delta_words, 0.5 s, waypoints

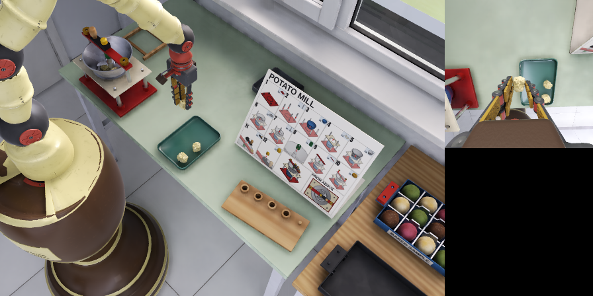R -130 1123 892, -4 100 -2, 72 1 -70, 29. Base. Camera 1254, 0 85 53, 100 0 0

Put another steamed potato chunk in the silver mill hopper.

R left 127 up 123 away 115 tipnear 2 ccw 1 tipleft 7 close 5 B500500500
